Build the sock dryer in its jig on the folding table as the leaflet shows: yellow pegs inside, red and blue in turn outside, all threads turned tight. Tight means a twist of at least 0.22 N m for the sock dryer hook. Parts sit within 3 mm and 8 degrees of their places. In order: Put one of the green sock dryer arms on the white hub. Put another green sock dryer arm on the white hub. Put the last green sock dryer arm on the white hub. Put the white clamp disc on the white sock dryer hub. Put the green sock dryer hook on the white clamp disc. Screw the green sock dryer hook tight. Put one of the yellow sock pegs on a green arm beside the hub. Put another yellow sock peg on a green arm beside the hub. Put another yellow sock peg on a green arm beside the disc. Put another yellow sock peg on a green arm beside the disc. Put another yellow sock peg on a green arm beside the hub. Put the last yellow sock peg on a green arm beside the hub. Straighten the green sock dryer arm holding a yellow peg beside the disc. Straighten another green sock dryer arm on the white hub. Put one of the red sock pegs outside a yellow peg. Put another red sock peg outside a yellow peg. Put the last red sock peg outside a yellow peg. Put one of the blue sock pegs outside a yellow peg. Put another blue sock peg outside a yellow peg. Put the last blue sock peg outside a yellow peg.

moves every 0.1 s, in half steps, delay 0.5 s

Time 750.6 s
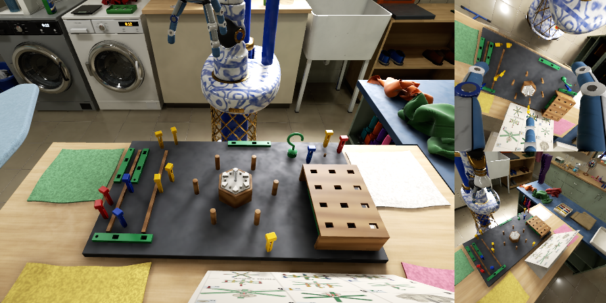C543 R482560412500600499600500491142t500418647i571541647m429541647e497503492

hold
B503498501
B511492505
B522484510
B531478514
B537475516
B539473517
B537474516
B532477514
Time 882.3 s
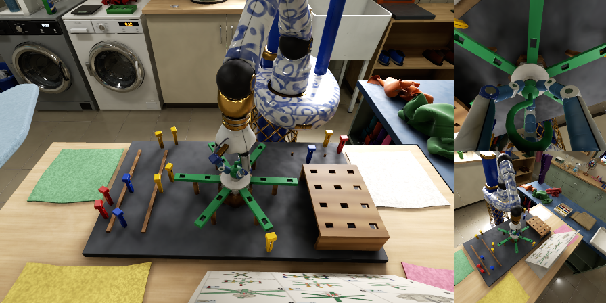C543 R501623360501600499457501590023t500481647i517510646m483510646e529522426

Ri501500500m499500500
Rt500499500i501501500m498500500
Rt500498500i501502500m498501500
Rt500498500i502502500m498501500
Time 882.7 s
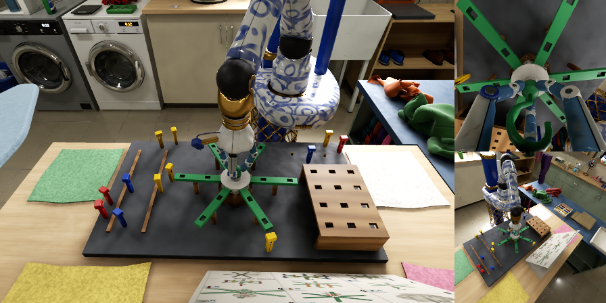C543 R501623360501600499522501598023t500481646i517510646m483510646e533522424

Rt500495500i504503500m497502500
Ri503502500
hold
R498500499500494500500
R498498499500474500500
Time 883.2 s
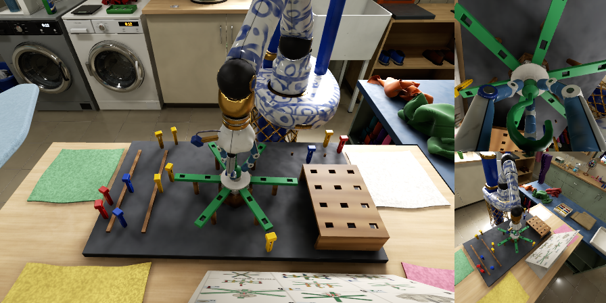C543 R501623360500600499527500596029t500478647i519511647m480511647e534522423

R500498500500446500500
R500498500498416499500
R500500500500398500500
R499500502500390500500
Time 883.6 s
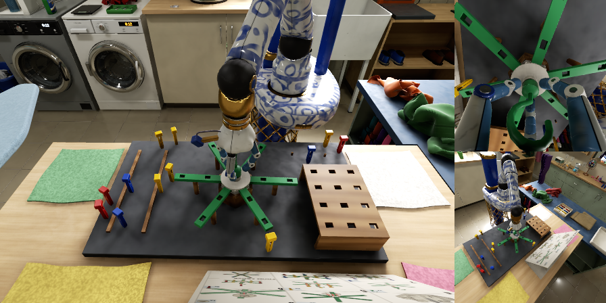C543 R501623360500600499527500596036t500474647i522513647m478513647e534522423

R500500500500388500500
R500500500498386499500
R500500500500386500500
R499500502500386500500
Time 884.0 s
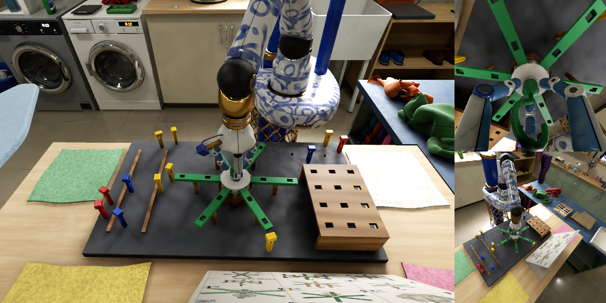C543 R501623360501600499481501598036t500474647i523513647m478513647e532522424

R500500500501388498500
R500500500501388498500e470506512
R500500500500388500500
R500498500500386500500
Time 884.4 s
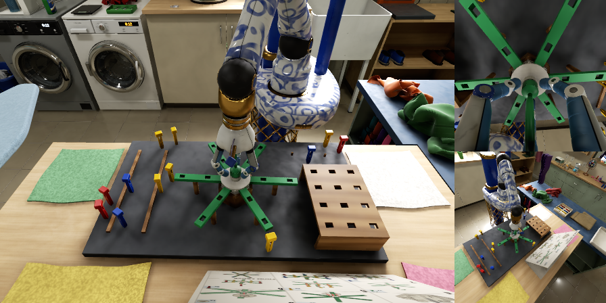C543 R501623360500600499421501561036t500474647i523513647m478513647e527522426

R500500500500386500500
R500500500500388500500
R500500500501388498500e467512513
R500500500501386498500
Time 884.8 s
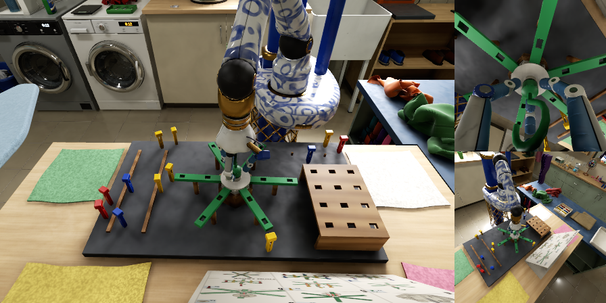C543 R501623360500600500404500473036t500474647i523513647m478513647e522522428

R498500499500388500500
R500500500500388500500
R500500500500388500500
R500500500500388500500e467518513
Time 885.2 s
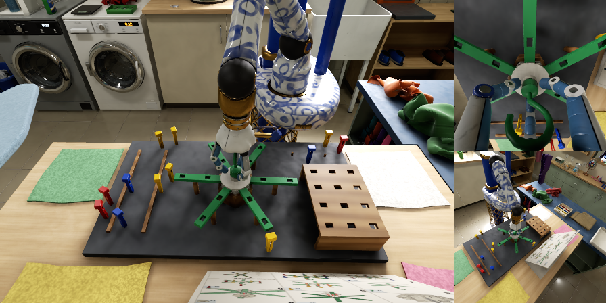C543 R501623360500600499454499411036t500474647i523513647m478513647e517523431

R500500500500388500500
R500500500500386500500
R500500500500386500500
R502500501501388498500
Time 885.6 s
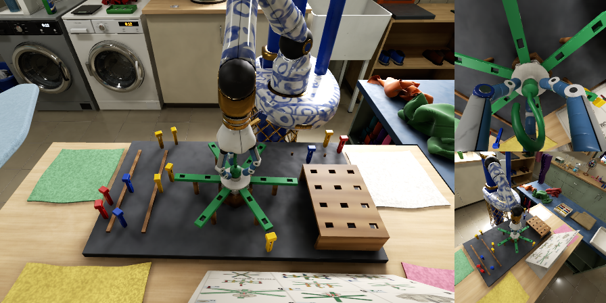C543 R500623360500600500535500406036t500474647i523513647m478513647e511526433

R500500500500388500500e466524510
R500500500500388500500
R500500500500386500500
R500500500500388500500
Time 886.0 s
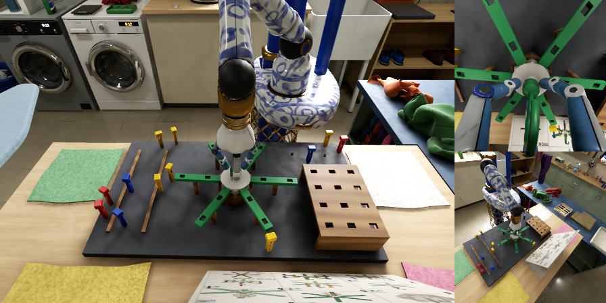C543 R500623360500600500593500462036t500474647i523513647m478513647e505530435

R500500500500388500500
R500500500500388500500e471532508
R500500500500394500500t500505500i497498500m504497500
R499500502500414500500t500506500i496497500m505497500
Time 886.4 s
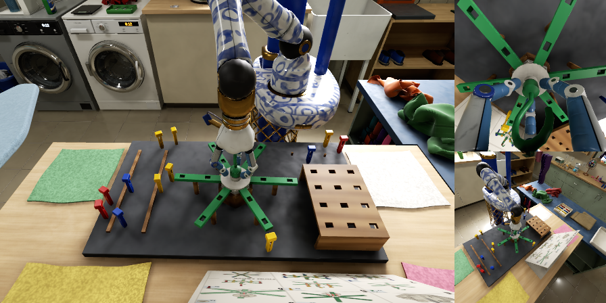C543 R500623361500600500594500533036t500474647i523513647m478513647e498534437

R500500500500440500500t500506500i496497500m505497500
R500500500500470500500t500506500i495497500m505497500
Rt500501500i495497500m501500500
Rt500502499i498499499m504498498
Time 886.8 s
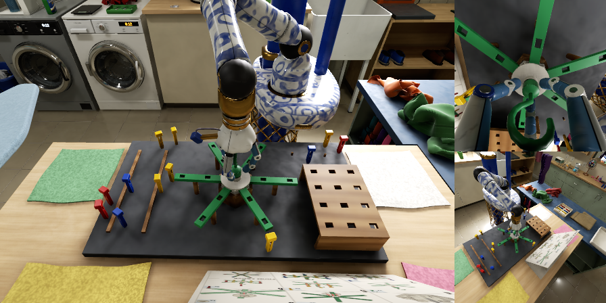C543 R500623361500600500540500592036t500474647i523513647m478513647e493540439

Rt500506497i494496497m509496496
R500502500500500500500t500510496i490495495m513494494
hold
R500500500500516500500
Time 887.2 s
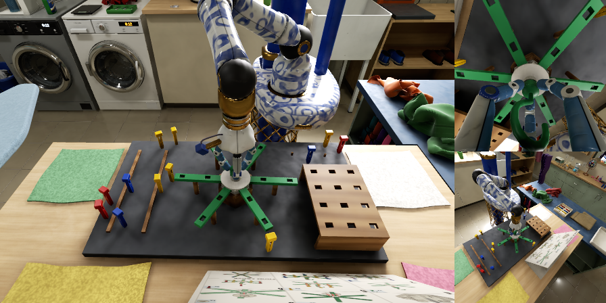C543 R500623361500600500494500600026t500480647i518510647m481510648e490543439

R500500500500540500500
R500502500500570500500m511494495e510486498
R499504502500594500500i490495495
R499504502500608500500i489494494m511492494
R500504500500614500500t500510496i487494494m513492494
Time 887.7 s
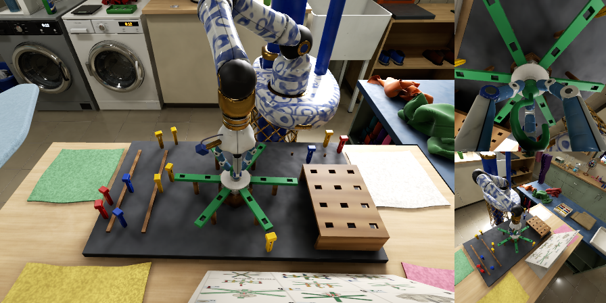C543 R500624361500600500496500600024t500481647i517510647m482510647e490543439

R500504500500614500500t500511495i486493493m514491493e526476493
R500502500500614500500
R502502501500614500500
R502502501500614500500
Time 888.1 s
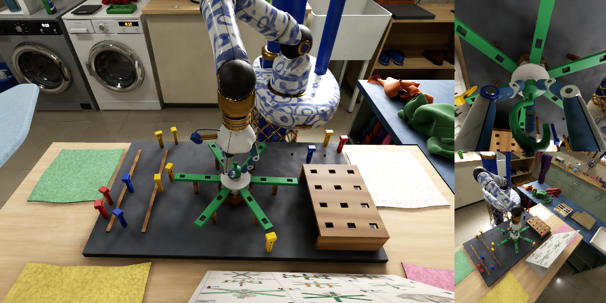C543 R500624361500600500549500587023t500481647i518509646m482510647e492540439

R500502500500612500500e525482490
R501502498500612500500
R501502498501614498500
R501502498500614500500
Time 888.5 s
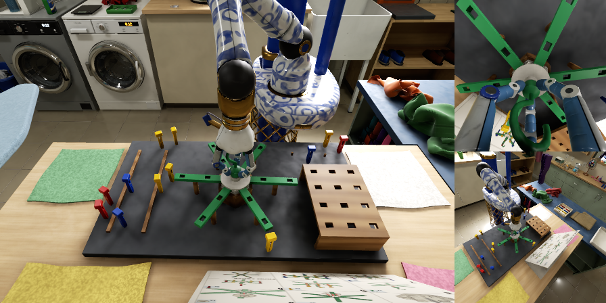C543 R500624361500600500594500533023t500482646i518509646m483510646e498534437

R501502498500612500500
R501502498500612500500i485495493m512491494e525488490
R501502498500612500500
R501502498500614500500
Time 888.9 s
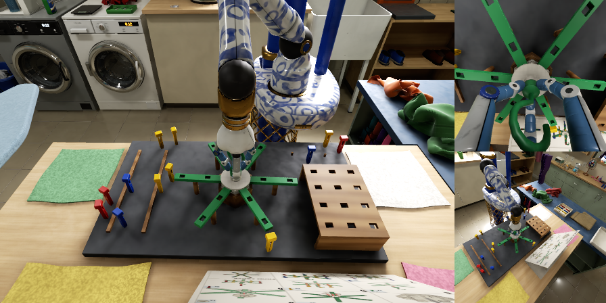C543 R500624361500600499588500453023t500481646i518509646m483510646e504530435

R501502498500614500500
R499502497500614500500
R499502497500612500500e523494489
R499502497499612502500
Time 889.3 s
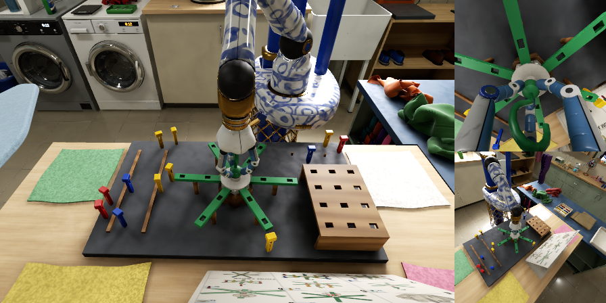C543 R500624361500600500515500401023t500481646i518509646m483509646e510526433

R499502497499612502500
R499502497500614500500
R499502497500614500500
R498502499499612502500e520498492
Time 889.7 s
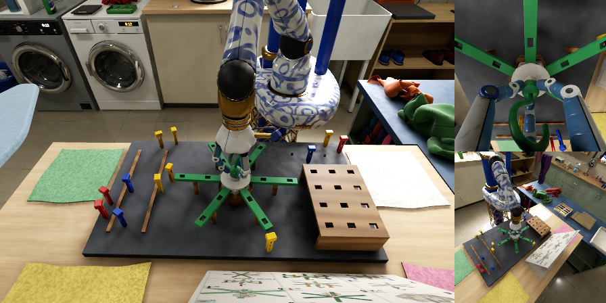C543 R501624361501600500437500422023t500481646i517509646m483509646e517524431

R498502499499612502500
R498502499500614500500
R498502499500614500500m514493494
R498502499499612502500
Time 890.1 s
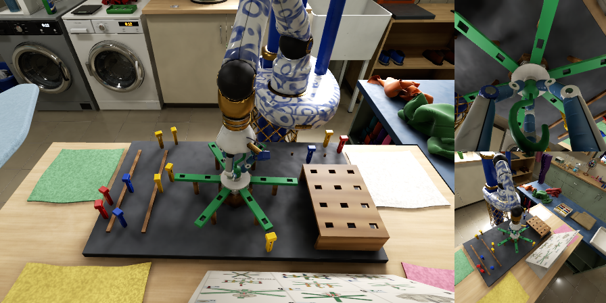C543 R501624360501600500400501494023t500481647i517509646m482509646e522523428

R498502499501612503500
R500502500502612501500e520500487
R500502500500598500500
R499502502500574500500t500510496i488494495m513493494
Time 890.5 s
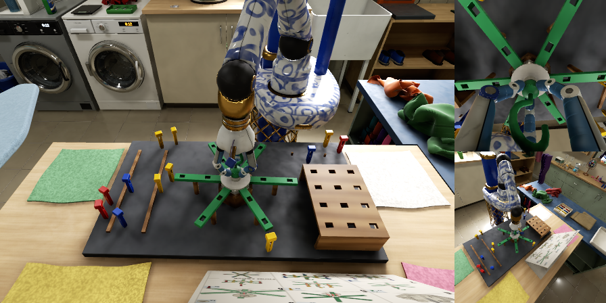C543 R501624360501600499428501569023t500481646i517510646m482509647e527522426

R500500500500544500500t500505498i494497498m506497498
R500498500502518501500t500499500i500501500m500500501
Ri500501500m499500500
Rt500498500i501501500m498500500
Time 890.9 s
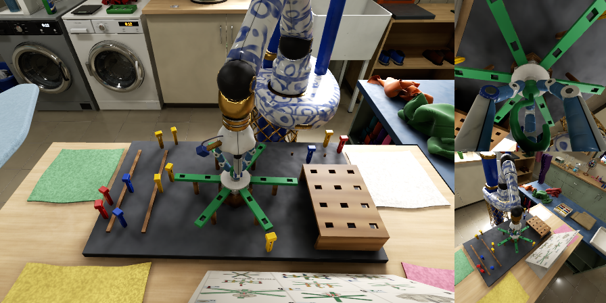C543 R501624360501600499500501600023t500482646i517510646m482510647e532522424

Ri501501499m498501499
Rt500496499i503502499m497502499
Rt500495500i504502500m497502500
Rt500496500i503502500
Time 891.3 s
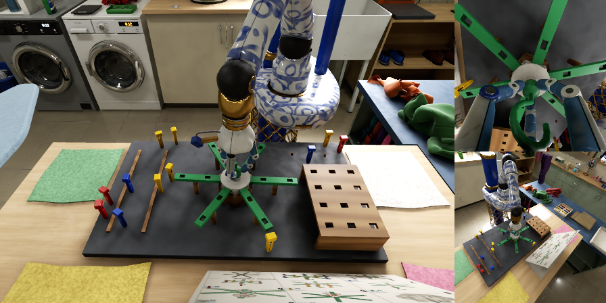C543 R501624360501600499527500596026t500480647i519510647m482511648e534522423

R500500500500494500500m499501500
R500498500500474500500
R500498500500450500500
R499500502498422499500i500500501
R500500500498398499500
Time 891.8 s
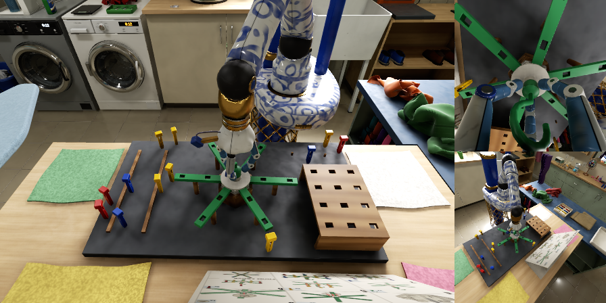C543 R501624360501600499527500596033t500476646i521512646m479512647e534522423

R500500500500388500500
R500500500500386500500
R500500500500388500500e470502514
R500498500500388500500
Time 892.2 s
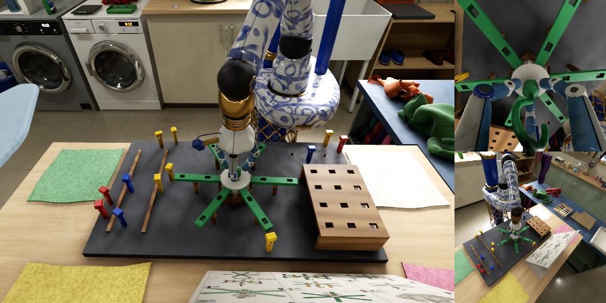C543 R501623360500600500509500600036t500474646i523513646m478513647e534522423

R499500502500386500500
R500500500501386498500
R500500500501388498500
R500500500500388500500
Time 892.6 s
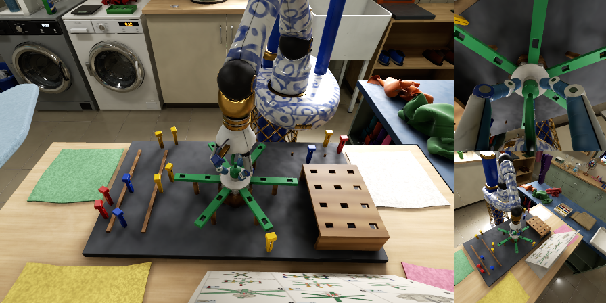C543 R501624360500600499445501583036t500474646i523513647m478513647e529522425

R500500500498388499500e470506514
R500500500500386500500
R498500499500386500500
R500500500501388498500
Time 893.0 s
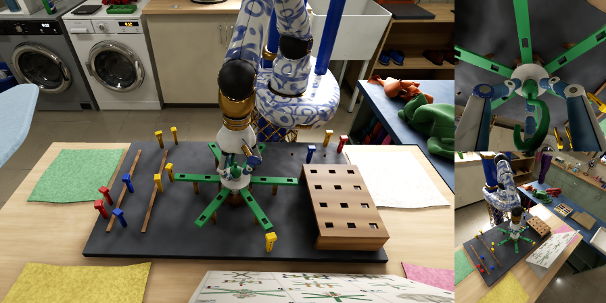C543 R501624360500600500400500505036t500474646i523513647m478513647e524522428

R500498500501388498500
R500500500500388500500e467512513
R500500500500386500500
R500500500500388500500
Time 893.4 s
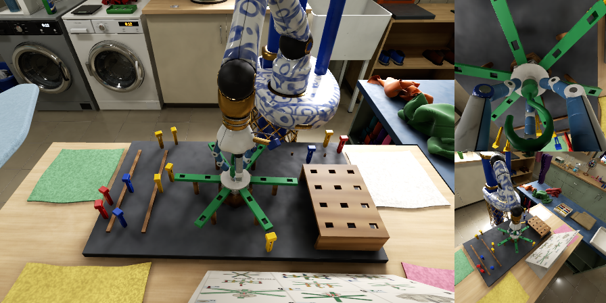C543 R501624360500600499421500438036t500474646i523513647m478513647e518523430

R500500500500388500500
R500500500500388500500
R500500500500386500500e467520513
R500500500500386500500
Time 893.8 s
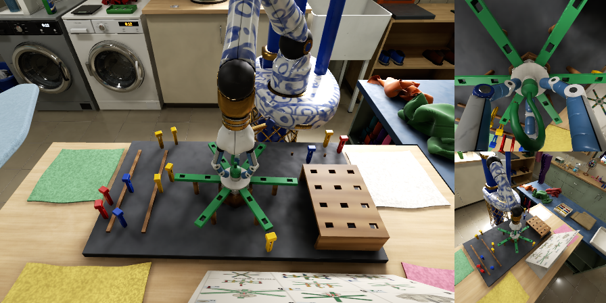C543 R500624360500600500503500400036t500474646i523513647m478513647e512525432

R499500502500388500500
R500500500500388500500
R500500500500388500500e469526509
R500500500500388500500
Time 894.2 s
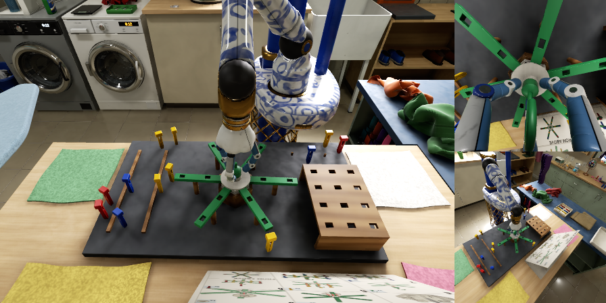C543 R500624360500600500575500434036t500474646i523513647m478513647e506528434

R500500500500388500500
R500500500500386500500
R500500500500386500500e470530505
R499500502500392500500t500503500i496498500m503498500
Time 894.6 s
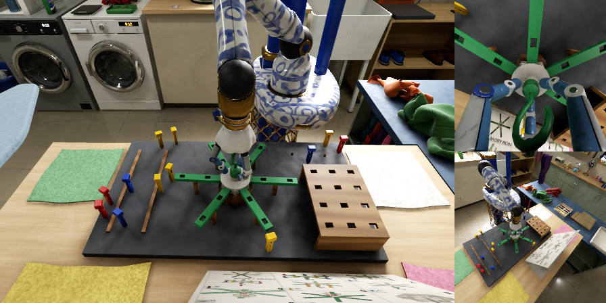C543 R500624361500600500599500511036t500474646i523513647m478513647e500533437

R500502500500412500500t500505500i495497500m505497500
R502502501500438500500i495497500
R500500500500468500500t500505500i495497500m505497500
Rt500505500i499499499m500500499
